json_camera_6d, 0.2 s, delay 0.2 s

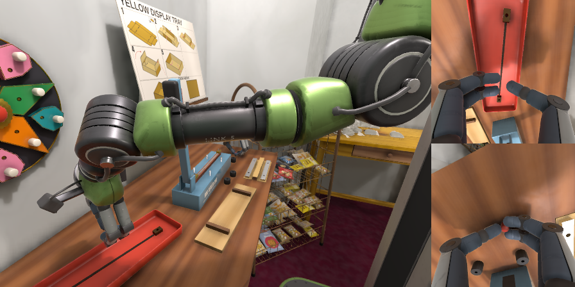R 90 50 958, -2 94 35, 81 22 -54, 3, tips 0 -11 130, 12 9 131, -12 9 132. L -203 169 403, -8 92 39, -75 -31 58, 9, tips 0 14 129, 12 -13 131, -12 -13 131. Base. Camera 382, 2 -94 -35
{"right": {"position": [0.090, 0.050, 0.958], "rotation": [0.586, -0.273, 0.763, 0.810, 0.221, -0.543], "gripper": 0.003, "thumb": [0.000, -0.011, 0.130], "index": [0.012, 0.009, 0.131], "middle": [-0.012, 0.009, 0.132]}, "left": {"position": [-0.203, 0.169, 0.403], "rotation": [-0.654, 0.250, -0.714, -0.753, -0.310, 0.581], "gripper": 0.009, "thumb": [0.000, 0.014, 0.129], "index": [0.012, -0.013, 0.131], "middle": [-0.012, -0.013, 0.131]}, "base": [0.000, 0.000, 0.000]}

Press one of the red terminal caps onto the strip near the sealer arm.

{"right": {"position": [0.090, 0.051, 0.959], "rotation": [0.586, -0.273, 0.763, 0.810, 0.220, -0.543], "gripper": 0.000, "thumb": [0.000, -0.007, 0.127], "index": [0.012, 0.006, 0.129], "middle": [-0.012, 0.006, 0.129]}, "left": {"position": [-0.203, 0.169, 0.403], "rotation": [-0.654, 0.250, -0.714, -0.753, -0.310, 0.581], "gripper": 0.009, "thumb": [0.000, 0.014, 0.129], "index": [0.012, -0.012, 0.130], "middle": [-0.012, -0.012, 0.130]}, "base": [0.000, 0.000, 0.000]}
